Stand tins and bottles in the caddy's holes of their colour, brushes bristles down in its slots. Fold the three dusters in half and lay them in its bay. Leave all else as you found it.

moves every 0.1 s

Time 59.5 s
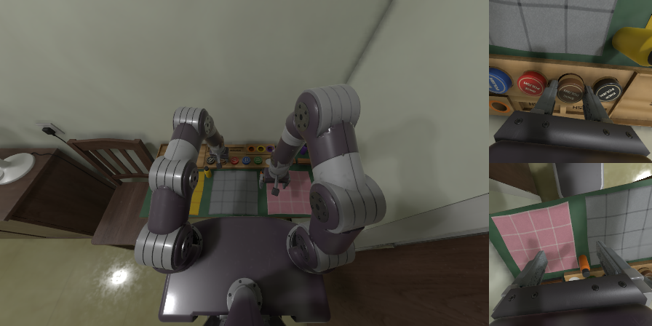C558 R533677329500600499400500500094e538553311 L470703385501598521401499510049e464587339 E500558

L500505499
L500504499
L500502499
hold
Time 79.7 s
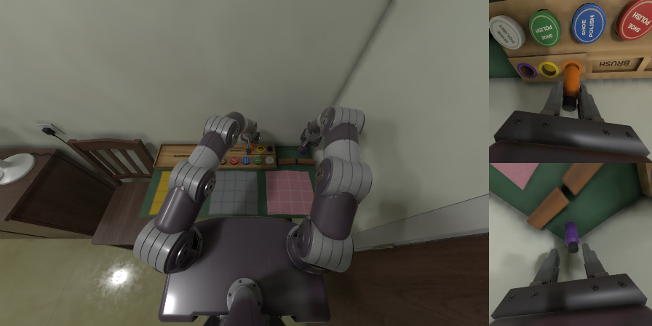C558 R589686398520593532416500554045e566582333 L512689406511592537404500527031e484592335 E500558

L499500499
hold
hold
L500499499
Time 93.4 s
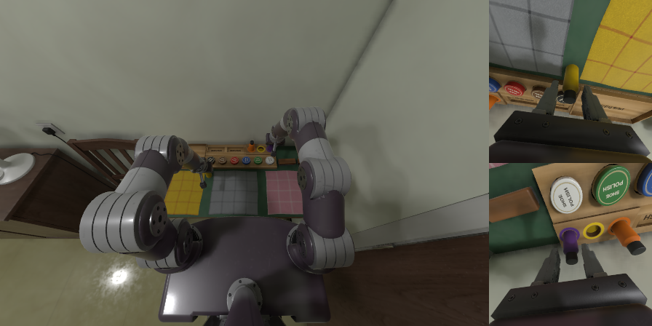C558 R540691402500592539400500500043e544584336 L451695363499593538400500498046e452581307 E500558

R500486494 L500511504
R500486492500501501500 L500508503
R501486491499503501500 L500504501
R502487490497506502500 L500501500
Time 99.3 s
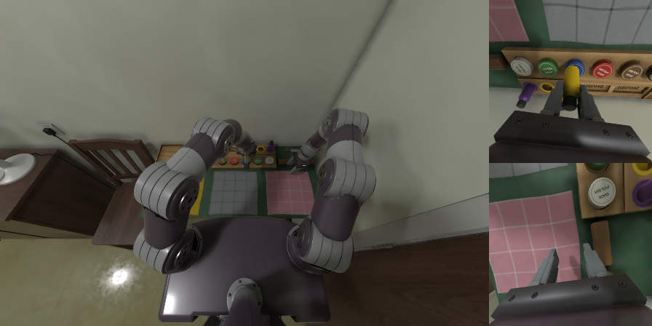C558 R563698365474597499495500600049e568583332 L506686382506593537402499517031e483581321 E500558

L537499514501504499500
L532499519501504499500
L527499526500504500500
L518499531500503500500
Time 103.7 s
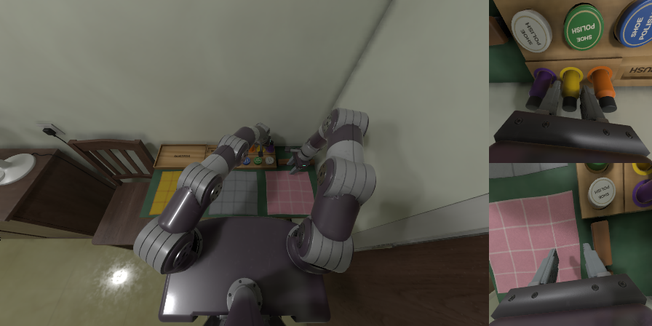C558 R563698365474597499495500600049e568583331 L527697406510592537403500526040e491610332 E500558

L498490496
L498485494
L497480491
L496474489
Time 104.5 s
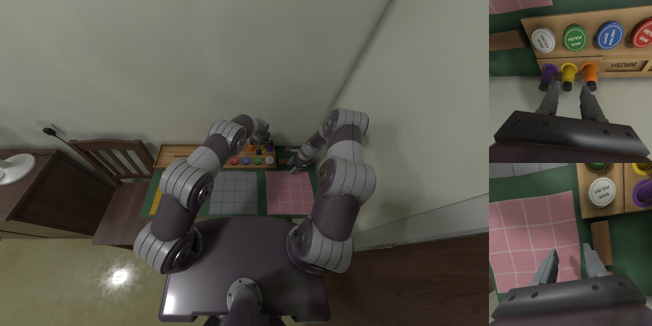C558 R563698365474597499495500600049e568583331 L524681398510592538403500526040e489587326 E500558

L475496474498505501500
L473500474498508502500
L473502474498510503500
L473502473497511503500
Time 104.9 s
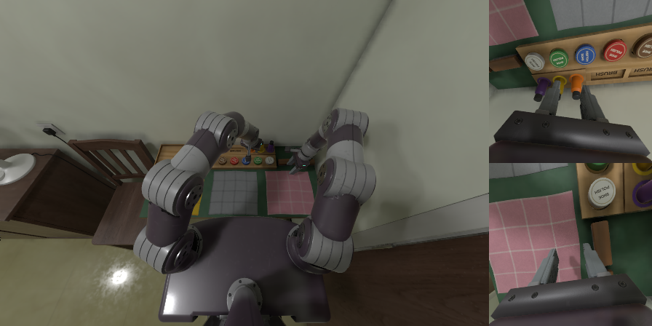C558 R563698365474597499495500600049e569583332 L512680386511593534407498536040e483577322 E500558

L474503473497513503500
L473503473497514504500
L473502473496515504500
L474502474496515504500
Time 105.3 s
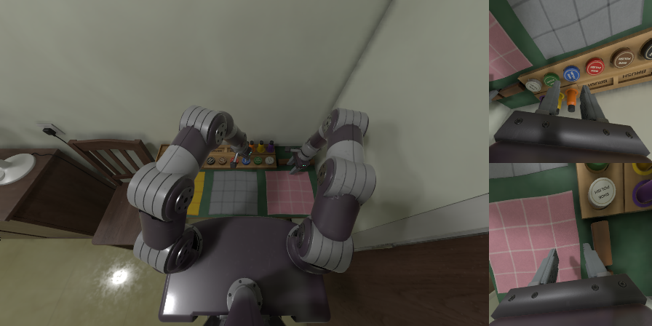C558 R563698365474597499495500600049e569583332 L502681376512595529415495552040e477571320 E500558

L474502473496516504500
L474502473496516504503
L473502474497517504500
L473503473497517505500
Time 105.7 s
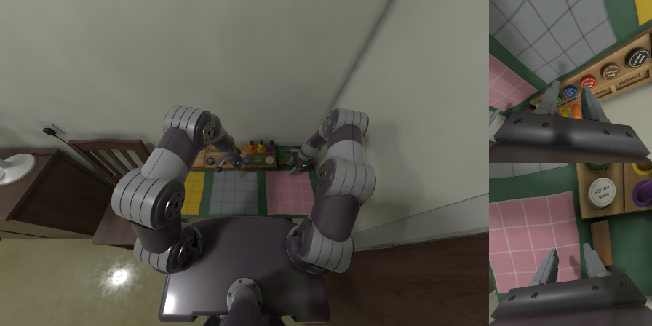C558 R563698365474597499495500600049e569583332 L489683363513597520433494574043e470568316 E500558

L474502473496517505500
L473502473496517505500
L473502473496517504500
L473502473496517504500
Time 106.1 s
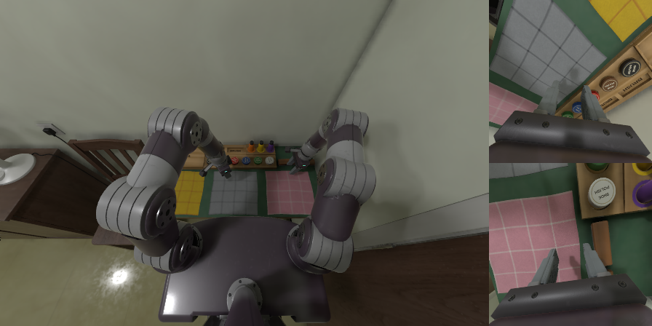C558 R563698365474597499495500600049e569583332 L477684352510599512455494589043e464566312 E500558

L473502474497516504500
L474502474497515504503
L473502473497514505500
L473502474497514504500
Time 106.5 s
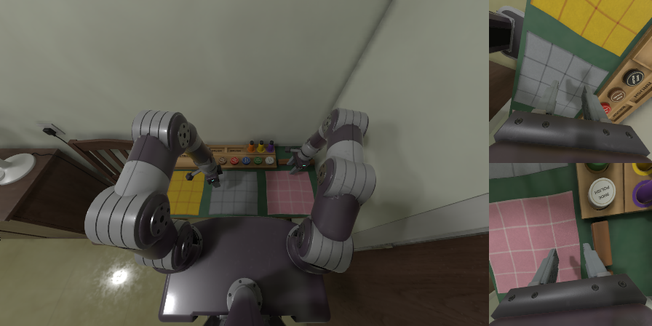C558 R563698365474597499495500600049e569583332 L466685340506600505477496597046e459565309 E500558

L473502474497513504500
L474502475497511504500
L476502477498509503500
L479502479498507502500
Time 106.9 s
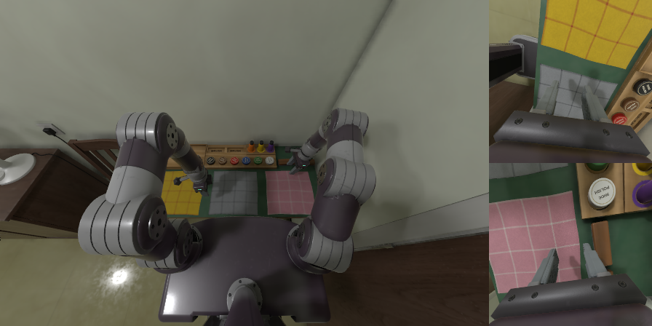C558 R563698365474597499495500600049e569583332 L455686330502600501495499600046e453563306 E500558

L483501483499505502500
L487501488500503501500
L491500492
L495500495
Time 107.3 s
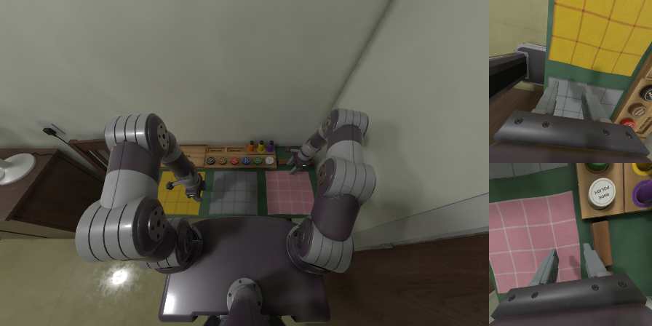C558 R563698365474597499495500600049e569583332 L449687325501600500500500600046e450563305 E500558

hold
hold
hold
hold
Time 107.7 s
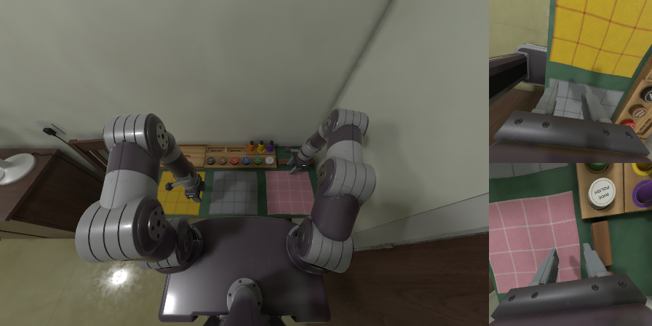C558 R563698365474597499495500600049e569583332 L448687324501600500500500600046e450563305 E500558

hold
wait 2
L501500500 B504500500
B516500500
B529500500
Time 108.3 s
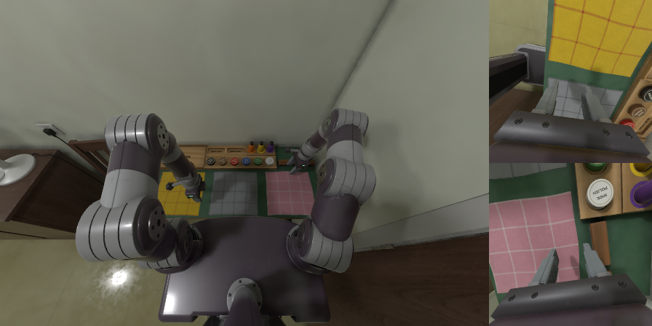C558 R563698366474597499495500600049e569583335 L449687325501600500500500600046e450563308 E500558

B538500500
L499501505 B535500500
B525500501
hold
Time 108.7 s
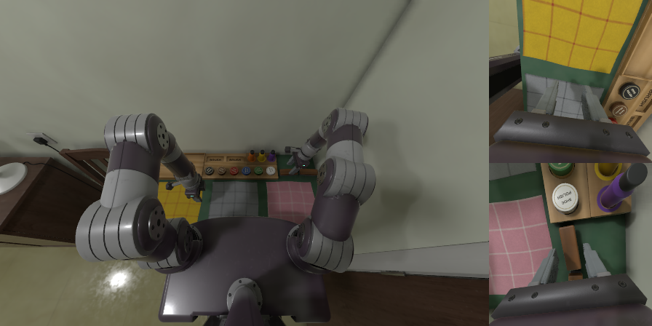C559 R563699363474597498494501600049e569583328 L449688323501600499500501600046e450563302 E500558

hold
hold
hold
hold
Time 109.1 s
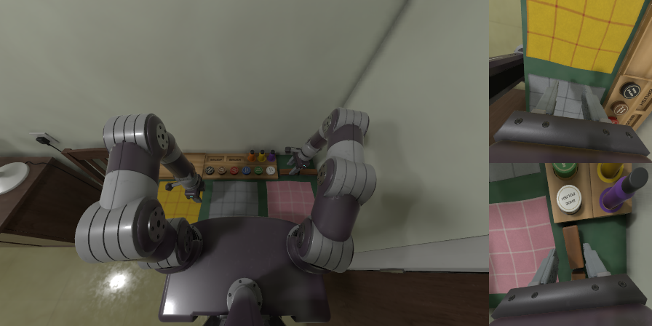C558 R563697366474597499495499600049e569583334 L449687325501600501500499600046e450563307 E500558

L500501503499500500500
hold
hold
hold
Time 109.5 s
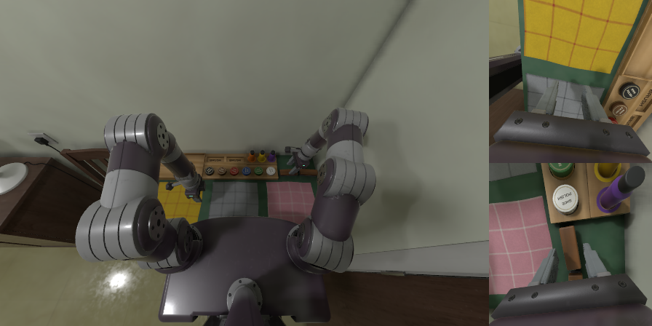C558 R563698365474597499495500600049e569583331 L449687324501600500500500600046e450563305 E500558

hold
R500503500
R500506499
R499510498
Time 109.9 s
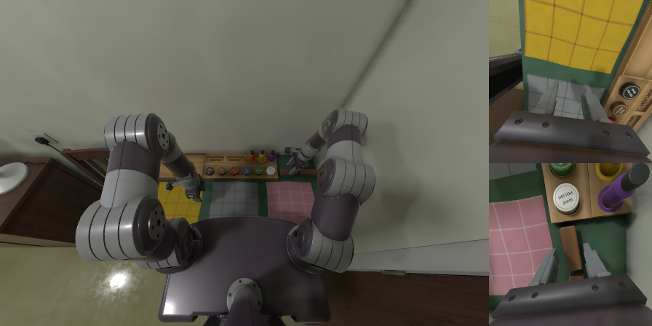C558 R563699365474597499495500600049e569584332 L449687324501600500500500600046e450563305 E500558

R499512498
R500514498500500500500
R500514499
R500511500
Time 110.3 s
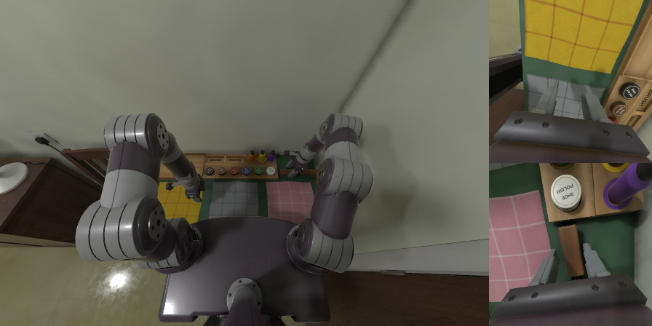C558 R563706365474597498494500600049e569589334 L449687324501600500500500600046e450563305 E500558

R500507499
R500503499
hold
hold
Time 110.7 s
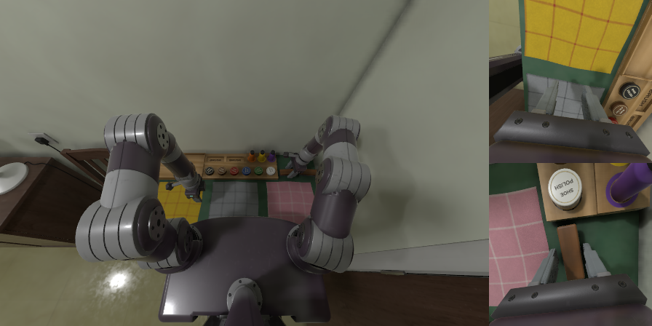C558 R563708365474597498494500600049e570591334 L449687324501600500500500600046e450563305 E500558

R499499499500500500496
hold
R500499499500500500496
R500499499500500500496
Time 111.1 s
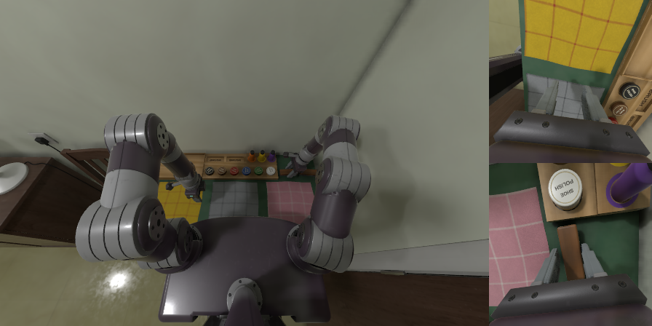C558 R563708364474597498494500600041e570591334 L449687324501600500500500600046e450563305 E500558

R500499499500500500496
R500499499500500500496
R500499499500500500496
R500499499500500500496
